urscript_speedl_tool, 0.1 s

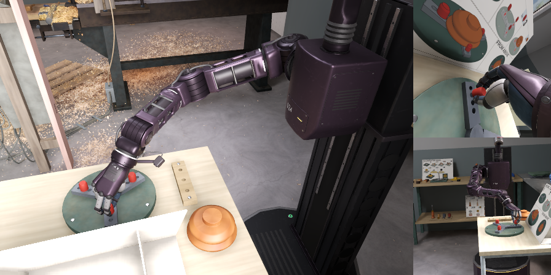R -237 607 527, -25 97 -5, -39 -14 -91, 15, tips 12 26 104, 20 53 105, 5 54 105, -8 36 47, -18 35 43. Base. Camera 1389, 1 59 81, 100 -1 0

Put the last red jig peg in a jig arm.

speedl(in_tool([0.000, 0.000, 0.000, 0.00, 0.00, 0.00]), a=5)
rq_move(254)
set_thumb([0.000, 0.000, 0.000])
set_index([0.000, 0.000, 0.000])
set_middle([0.000, 0.000, 0.000])
set_ring([0.000, 0.000, 0.000])
set_little([0.000, 0.000, 0.000])
set_base([0.000, 0.000, 0.00])
